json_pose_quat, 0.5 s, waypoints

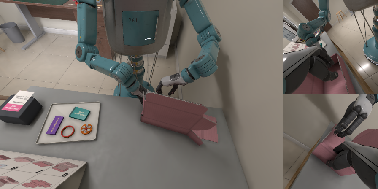R 510 -43 773, 0 0 -100, 50 87 0, 4, tips 15 46 123, 21 65 124, 3 66 123. L 508 59 844, -1 -4 -100, 24 97 -4, 26, tips 15 -25 124, 21 -66 126, 4 -66 126. Base. Camera 886 -166 1333, -61 17 -77, 21 98 5
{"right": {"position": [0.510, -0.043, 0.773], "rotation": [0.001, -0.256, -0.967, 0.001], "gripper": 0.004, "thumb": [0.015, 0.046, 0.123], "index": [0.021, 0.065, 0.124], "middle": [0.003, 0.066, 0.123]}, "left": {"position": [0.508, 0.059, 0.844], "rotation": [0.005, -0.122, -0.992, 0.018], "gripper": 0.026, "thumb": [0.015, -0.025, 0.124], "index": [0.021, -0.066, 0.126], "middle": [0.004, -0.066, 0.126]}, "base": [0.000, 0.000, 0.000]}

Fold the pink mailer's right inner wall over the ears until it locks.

{"right": {"gripper": 0.000, "thumb": [0.016, 0.063, 0.115], "index": [0.021, 0.055, 0.121], "middle": [0.004, 0.057, 0.119]}, "left": {"position": [0.480, 0.007, 0.824], "rotation": [0.002, -0.171, -0.985, 0.015], "gripper": 0.011, "thumb": [0.015, -0.036, 0.122], "index": [0.021, -0.058, 0.124], "middle": [0.004, -0.061, 0.125]}}
